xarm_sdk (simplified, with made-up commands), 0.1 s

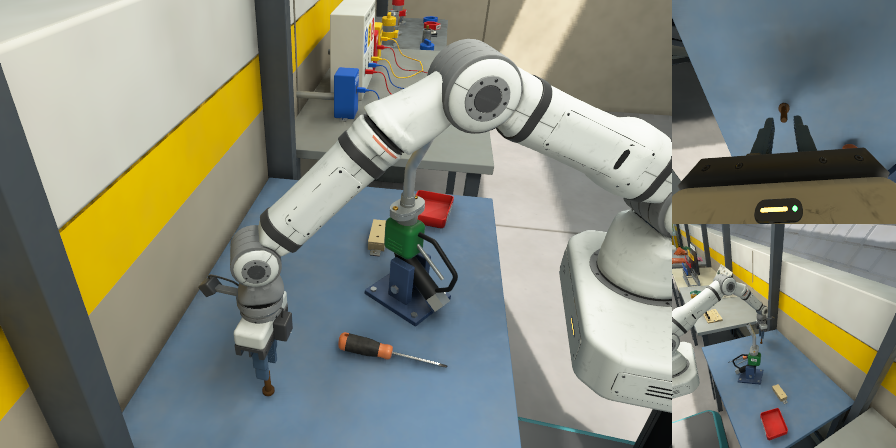R 650 266 71, 0 0 -100, 1 -100 0, 27. Base. Camera 383 816 744, 22 -81 -55, -97 -26 0
arm.set_servo_cartesian([650.0, 265.7, 71.1, -179.9, 0.0, 0.8])
arm.set_gripper_position(211)
base.move(0.0, 0.0, 0.0)

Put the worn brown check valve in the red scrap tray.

arm.set_servo_cartesian([651.1, 265.1, 58.4, -180.0, 0.2, 0.8])
arm.set_gripper_position(198)
base.move(0.2, 0.0, 0.0)
